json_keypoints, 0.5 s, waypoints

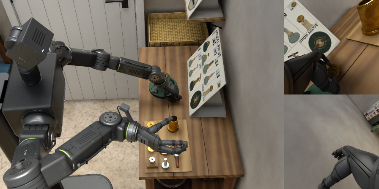R 525 -303 626, 96 27 -4, 27 -96 2, 81, tips 13 -10 103, 18 89 104, 3 90 105, -11 90 102, -24 88 86. L 612 312 19, 0 0 -100, -96 26 0, 22, tips 14 -15 91, 14 -62 92, 6 -37 57, -8 -35 51, -18 -34 46. Base. Camera 410 -873 1473, 2 65 -76, 100 -8 -4
{"right": {"points": [409.8, -335.5, 630.6, 511.4, -254.4, 624.7, 538.9, -351.1, 626.6], "thumb": [12.5, -10.4, 103.3], "index": [17.8, 89.0, 104.3], "middle": [3.3, 89.6, 105.3], "ring": [-10.6, 89.9, 102.2], "little": [-23.7, 87.9, 85.8]}, "left": {"points": [611.8, 312.2, 139.0, 591.8, 317.7, 18.9, 632.0, 306.7, 19.0], "thumb": [13.6, -15.3, 90.6], "index": [13.7, -62.4, 91.5], "middle": [5.6, -36.8, 57.4], "ring": [-8.2, -34.6, 51.1], "little": [-17.8, -34.0, 46.1]}, "base": [0.0, 0.0, 0.000]}

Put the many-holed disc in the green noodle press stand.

{"right": {"points": [409.6, -335.4, 630.8, 511.2, -254.3, 624.8, 538.7, -351.1, 626.6]}, "left": {"points": [606.0, 331.2, 220.9, 587.6, 336.3, 100.9, 624.6, 326.2, 100.9], "thumb": [13.3, -16.6, 90.1], "index": [14.1, -60.0, 91.1], "middle": [5.5, -36.7, 58.1], "ring": [-8.3, -33.9, 51.9], "little": [-17.5, -34.0, 45.9]}, "base": [-0.1, 0.1, 0.000]}
